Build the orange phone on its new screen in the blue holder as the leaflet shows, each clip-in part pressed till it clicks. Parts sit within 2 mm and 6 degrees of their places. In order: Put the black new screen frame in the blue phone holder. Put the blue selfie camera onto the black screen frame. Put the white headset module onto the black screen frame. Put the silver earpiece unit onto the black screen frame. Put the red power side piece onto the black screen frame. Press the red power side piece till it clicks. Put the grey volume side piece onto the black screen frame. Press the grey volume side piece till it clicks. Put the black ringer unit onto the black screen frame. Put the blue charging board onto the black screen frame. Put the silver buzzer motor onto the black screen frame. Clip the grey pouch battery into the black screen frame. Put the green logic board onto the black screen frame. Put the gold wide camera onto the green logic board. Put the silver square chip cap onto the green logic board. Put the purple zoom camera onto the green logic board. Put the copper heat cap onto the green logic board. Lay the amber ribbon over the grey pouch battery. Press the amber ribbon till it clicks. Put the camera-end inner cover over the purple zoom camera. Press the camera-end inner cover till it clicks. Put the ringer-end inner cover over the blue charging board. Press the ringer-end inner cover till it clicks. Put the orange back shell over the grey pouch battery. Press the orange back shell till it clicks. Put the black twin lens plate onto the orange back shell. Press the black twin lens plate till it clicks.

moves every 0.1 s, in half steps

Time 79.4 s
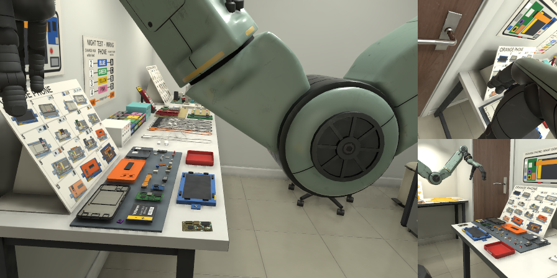C516 R442514342500600500441500581115t519487648i527625649m505626650r484626645e527515323

hold
B500500498
B501500494
B502500488
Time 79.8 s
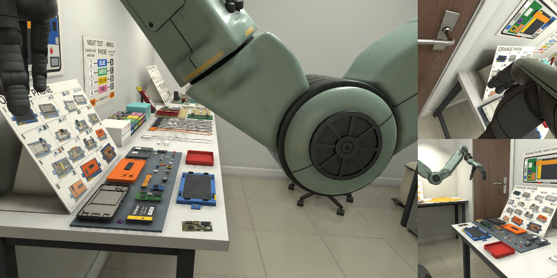C516 R442514344500600500442500581115t519487648i527625649m505626650r484626645e527515324

B503500481
B504500475
R502500503 B505500469
B506500464
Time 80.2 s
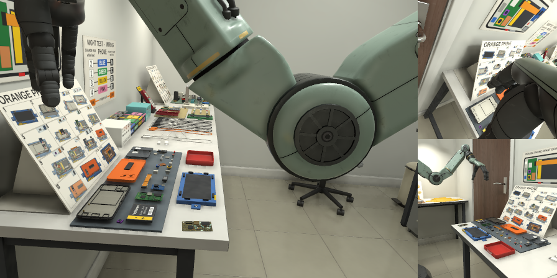C516 R445514361500600500449500586115t519487648i527625649m505626650r484626645e527515332

B506500459
B507500455
B508500450
R501500502 B509500445
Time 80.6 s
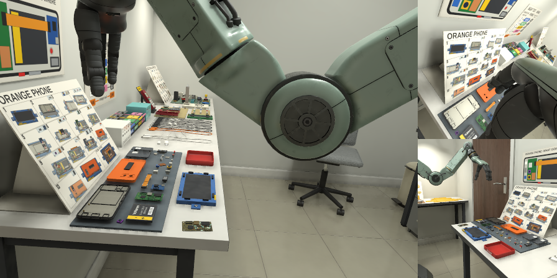C516 R452514388500600500462500592115t519487648i527625649m505626650r484626645e530515347

B509499442
B510499439
B510499437
B510499436
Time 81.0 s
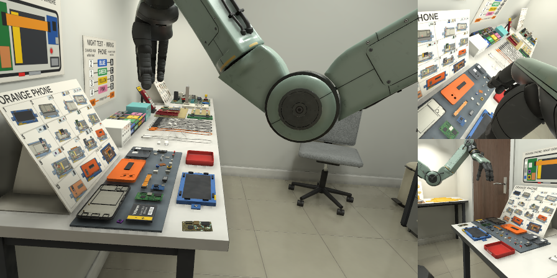C516 R468514423500600500480500598115t519487648i527625649m505626650r484626645e536515367

B510499434
R501498502 B511499433
B511499432
B511499432
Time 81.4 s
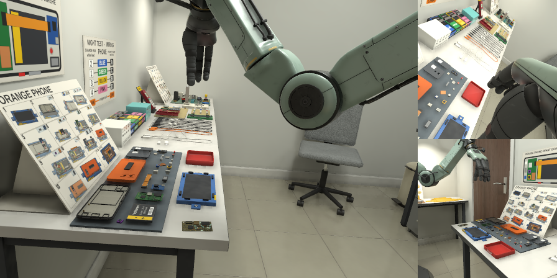C516 R493514456500600500501500600115t519487648i527625649m505626650r484626645e547515387

B511499433
B510499435
B510499437
B510499439
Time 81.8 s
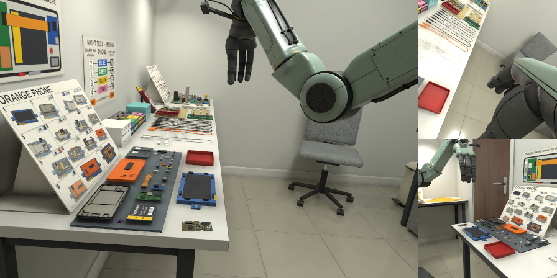C516 R522514482500600500521500598115t519487648i527625649m505626650r484626645e562515404

B509499442
R499500498 B508499445
B508499449
B508499454
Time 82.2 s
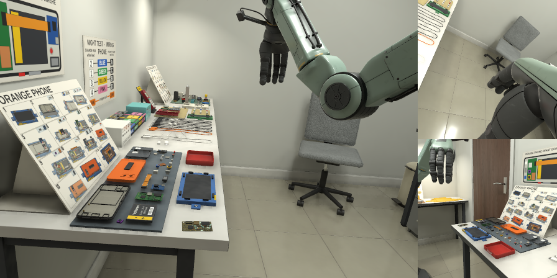C516 R550514499500600500537500593115t519487648i527625649m505626650r484626645e577515415

B507499459
B505499463
B504500468
B504500474
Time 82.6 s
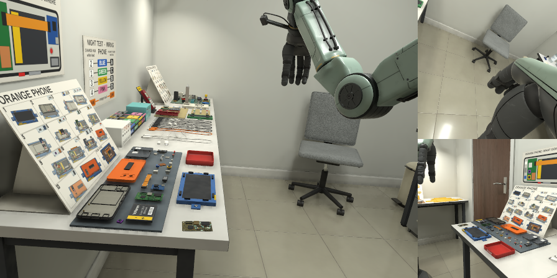C516 R570514507500600500547500588115t519487648i527625649m505626650r484626645e588515421

R497500499 B504500480
B502500486
R497500499 B501500492
hold
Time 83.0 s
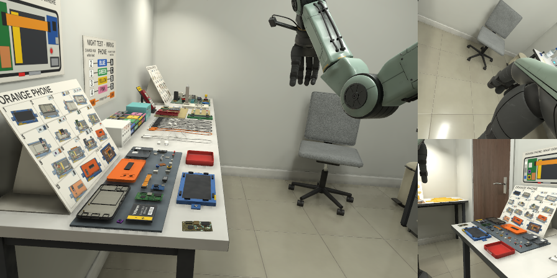C516 R576514509500600500550500586115t519487648i527625649m505626650r484626645e592515424

B503500504
B508500512
B513500519
B517500526
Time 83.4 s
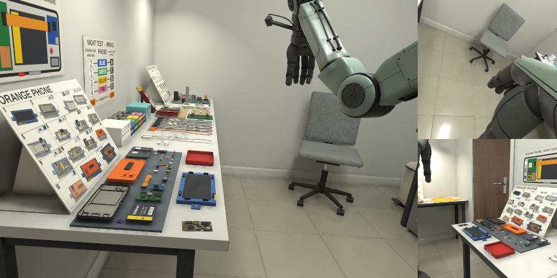C516 R572514511500600500547500588115t519487648i527625649m505626650r484626645e591515426

R498502501 B521500533
R497500499 B526501539
B530501545
B533501549
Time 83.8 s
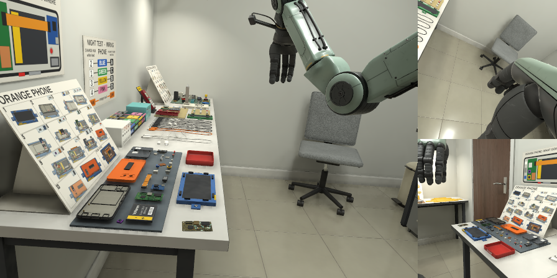C516 R556514515500600500536500593115t519487648i527625649m505626650r484626645e586515432

B536502553
R500500500 B539502558
B542502561
R498500501 B543503563
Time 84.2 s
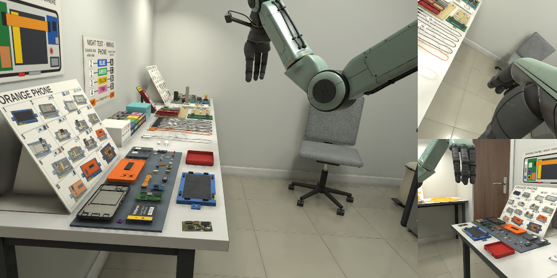C516 R533514518500600500519500598115t519487648i527625649m505626650r484626645e578515441

B545503567
B546503567
B547503568
B548504568
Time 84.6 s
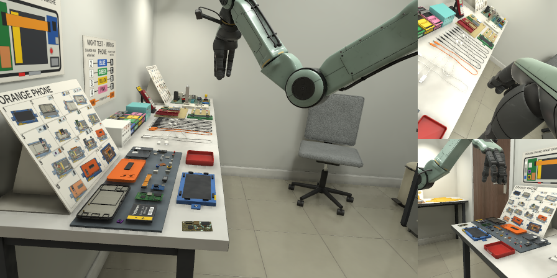C516 R505514515500600500499500600115t519487648i527625649m505626650r484626645e565515449

B548504568
B546503565
B545503562
B544503561
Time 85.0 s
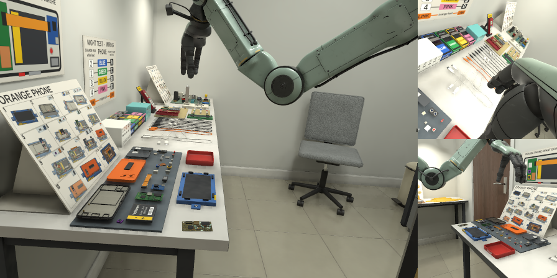C516 R479514507500600500478500598115t519487648i527625649m505626650r484626645e551515455

B542503559
B539503555
B537503551
B533502545
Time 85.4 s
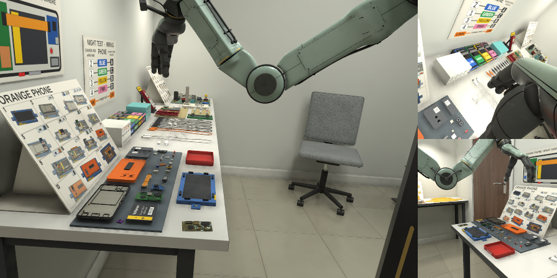C516 R459514497500600500462500592115t519487648i527625649m505626650r484626645e539515458

B530502539
B526502536
R503500501 B522501530
B518501523
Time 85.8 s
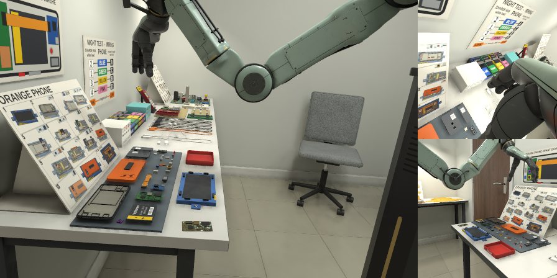C516 R448515490500600500452500588115t519487648i527625649m505626650r484626645e530515459

B513501519
B508501513
R503498501 B504501507
hold
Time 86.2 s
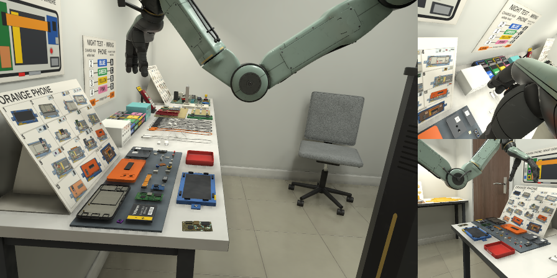C516 R445514487500600500450500586115t519487648i527625649m505626650r484626645e528515459

hold
hold
hold
hold
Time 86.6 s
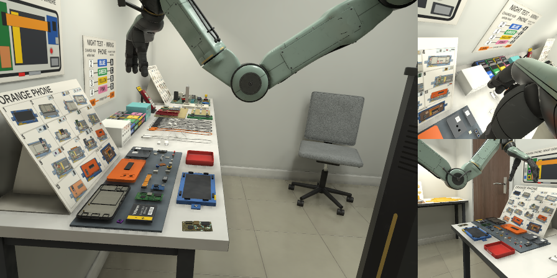C516 R445514487500600500449500586115t519487648i527625649m505626650r484626645e528515459

hold
hold
B500500500
R500494500
R500480500e500482500
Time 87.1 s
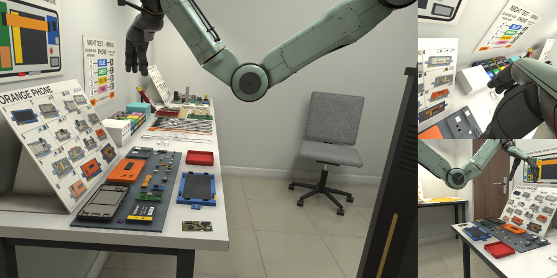C516 R445513487500600500449500586115t519487648i527625649m505626650r484626645e527515459

R500464500e500464500
R500452500e498456501
R502452499e497456499
R500456500e498458501
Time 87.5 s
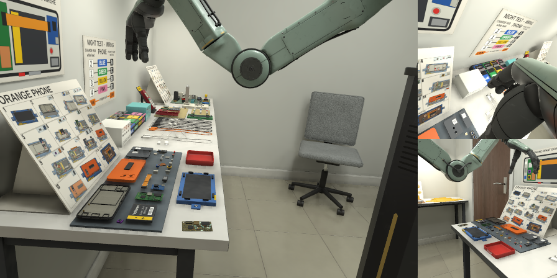C516 R445503487500600500449500586115t519487648i527625649m505626650r484626645e527506459

R500460500e500460500
R501462502e500462500
R501462502e500462500
R500464500e500462500
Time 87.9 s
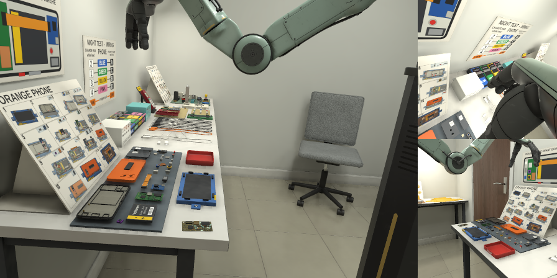C516 R445494487500600500449500586115t519487648i527625649m505626650r484626645e527497459

R500472500e504466500
R500486500e506480499
hold
hold
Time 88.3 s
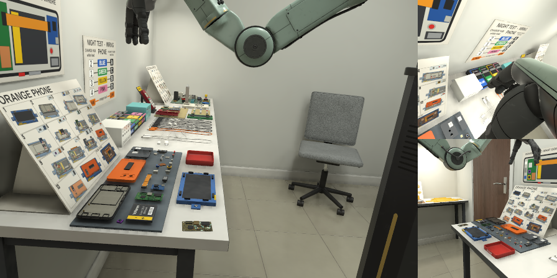C516 R445492487500600500449500586115t519487648i527625649m505626650r484626645e528492459

hold
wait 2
Ri499500500m500494500r500499500
Ri496500500m500466495r500479501
Ri494500500m501437471r500444487
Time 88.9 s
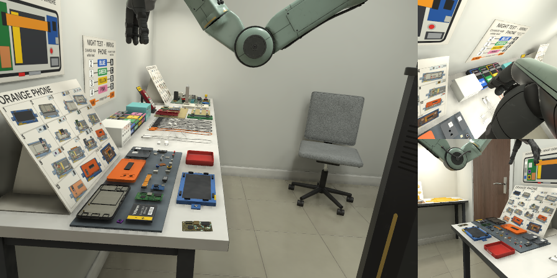C516 R445492487500600500449500586113t519487648i526625649m505614649r484621646e528492459

Ri494500499m502440450r502427452
Rm503465449r503450440
Rm502489469r502480455
Rr501497482
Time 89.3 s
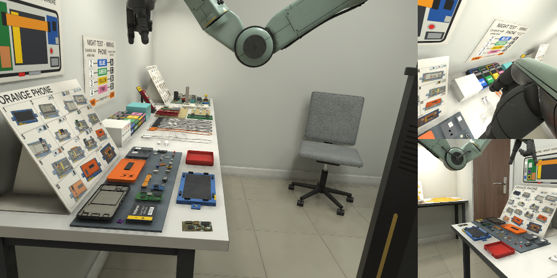C516 R445492487500600500449500586081t520487647i520620650m508553593r486549588e528492459

Rm500499496r501499492
R503502501500498500500t500501500i499500500r500501495
R518512504500488500500t500504501i499497500
R537526509500478500500t500508501i500494500
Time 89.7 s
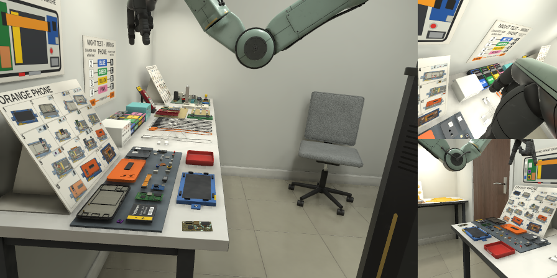C516 R447493487500600500446500584078t520489648i519619650m508552589r486548580e529494460

R559544515500474500500t500510501i500491500
R575556520500472500500t500511500i500490499
R582564520500472500500t500510500i500490500
R582570520499472498500t500510500i500490500
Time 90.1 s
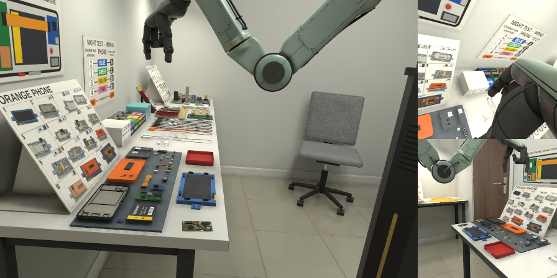C516 R462505491500600501429499571058t520502649i519606650m508552589r486549580e546509463

R579572518499472498500t500511500i500495500
R575574520497472499500t500504500i500496500
R574576518497472499500t500504500i500498500
R574578518500472500500t500499500i500499500
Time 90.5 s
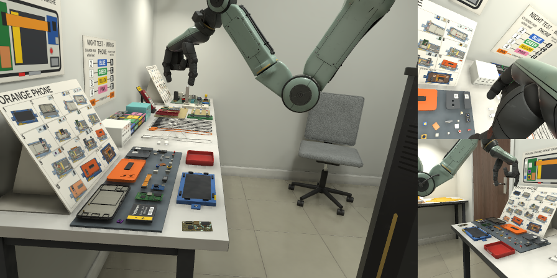C516 R479521495500600500415500553047t520510649i520599650m508552589r486549580e568522465

R570580518500474500500t500508500i501492500m500500499r500500499
R566584516500474500500t500501500i500499500m500500501
R561588514500472500500t500501500i500499500m500500501
R555590513500472500500t500499500i500503500
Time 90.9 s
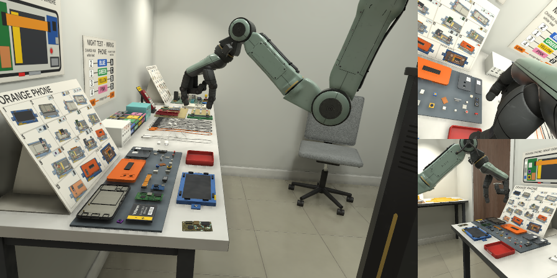C516 R494540499500600500406500534042t520513649i520596650m508552590r486549579e590528462

R543582511500472500500i500502500r500500501
R530568508500474500500
R514540504500484500500t500501500
R505514502
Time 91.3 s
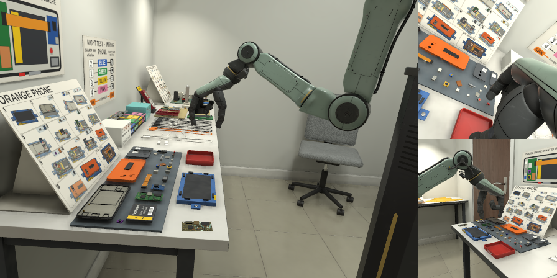C516 R501554500499600500401500516043t520513649i520598650m508552590r486549580e599529458

hold
R500498500
R499500498
R492502491500498500500
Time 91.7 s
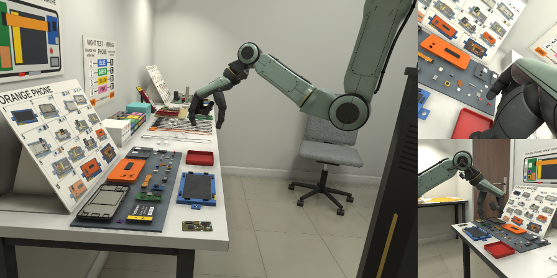C516 R501555500500600500401500516043t520514649i520598650m508552590r486549580e600529458

R484504479
R470506459500496500500
R458508441500496500500
R449510430500496500500
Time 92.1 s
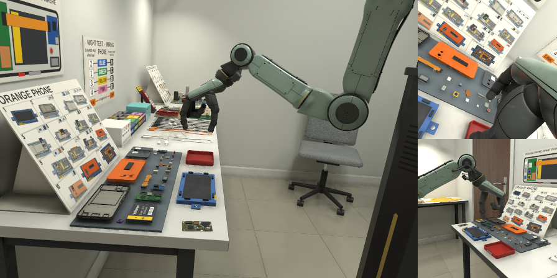C516 R493556490500600500401500513043t520514649i520598650m508552590r486549580e598529458

R446512425500496500500
R445512423500496500500
R444512421498496501500
R444514421498496501500
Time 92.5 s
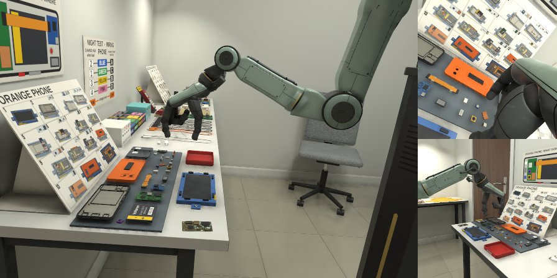C516 R481559472501600500401501510043t520514649i520598650m508552590r486549580e592529457

R444514424498496501500
R444514424498496501500
R444514421499496503500
R445514423499496503500
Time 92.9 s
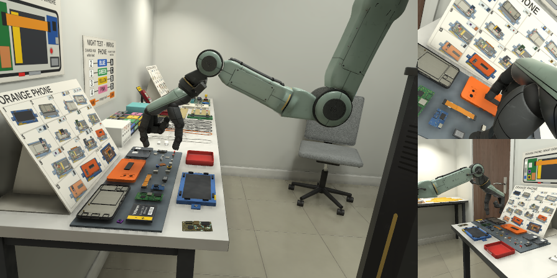C516 R468563455501600500400501507043t520514649i520598650m508552590r486549580e583527455

R445516423498494501500
R444518424
R445520426500496500500
R446520425501496502500
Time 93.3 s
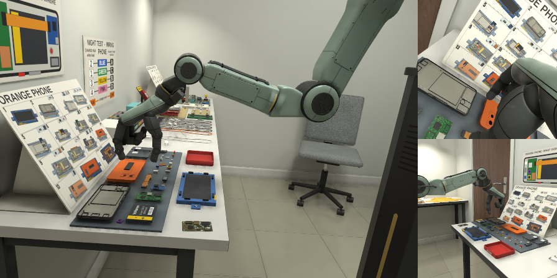C516 R456567438502600501400502504043t520514649i520598650m508552590r486549580e571523451

R446522425499496503500
R447526426498496501500
R449528430498496501500
R460528445499496503500
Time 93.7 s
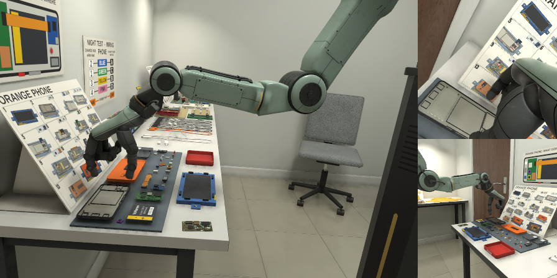C516 R444573421502600500400502501043t520514649i520598650m508552590r486549580e559517444

R473524465499496503500
R487514485
hold
R501500502
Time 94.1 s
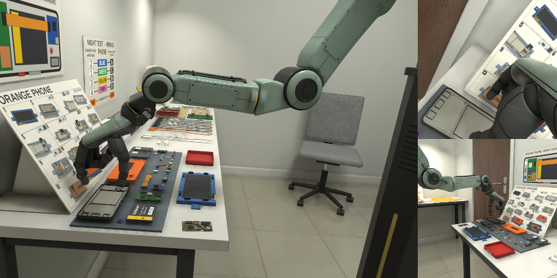C516 R441575418501600500400501499043t520514649i520598650m508552590r486549580e555515442

hold
R500502500
R503520498
R508538493
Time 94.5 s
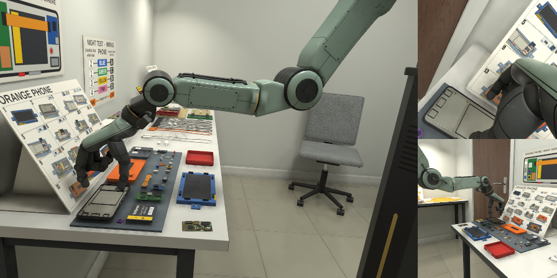C516 R442579418501600500400501499043t520514649i520598650m508552590r486549580e555515442

R506538494
R502528499
R500518500
R500512500
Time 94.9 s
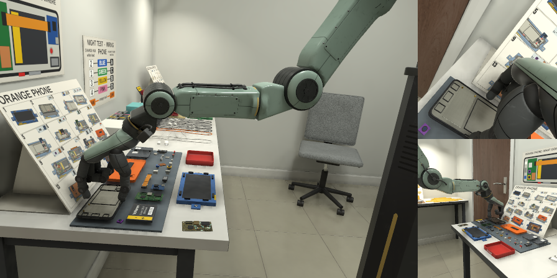C516 R442584417501600500400501499043t520514649i520598650m508552590r486549580e555515442

R500506500
hold
Rt500501500i500499500
Rt500505500i500495500
Rt500508500i500492500
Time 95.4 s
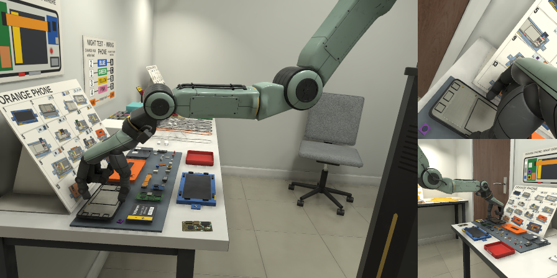C516 R442585417501600500400501499042t520514649i520598650m508552590r486549580e555515442

Rt500501500i500499500
Rt500505499i500495499m500500498r500500498
Rt500508499i500493499m500499496r500500496
Rt501510499i501491499
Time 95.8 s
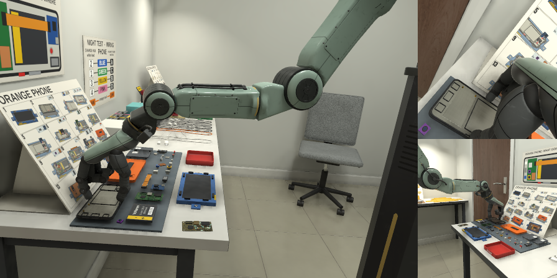C516 R442584417501600500400501499035t519518648i520592649m508552588r486549578e555515442

Rt501510499i501493499m500500496r500500496
Ri501492499m500500496r500500497
Rm500500496r500500497
Rm500500496r500501497
